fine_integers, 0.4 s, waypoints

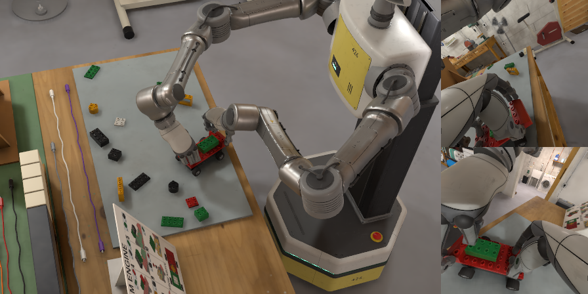R 630 55 55, -27 -12 -96, -27 96 -4, 0, tips 18 39 123, 19 62 124, 7 47 80, -11 43 71. L 526 6 74, -4 -8 -100, -39 92 -6, 60, tips 12 -12 134, 26 -85 135, 6 -91 136, -11 -47 60. Base. Camera 951 1218 1518, -22 -61 -76, -96 29 4
63023,5534,5550,3812,-28289,1196,0,1780,3942,12251,1892,6203,12419,693,4678,8018,-1065,4345,7115,52634,633,7442,6056,-30292,1031,5986,1230,-1226,13394,2589,-8524,13503,613,-9139,13617,-1091,-4681,6042,0,0,0

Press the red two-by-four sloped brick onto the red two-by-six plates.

63007,5389,5029,3777,-28271,1274,177,1758,3911,12254,1769,6728,12734,605,4690,8000,-1066,4337,7114,52668,671,10273,6054,-30281,1018,7089,1103,-749,13372,2589,-9324,13503,717,-9534,13544,-1086,-4350,6958,0,-3,-2
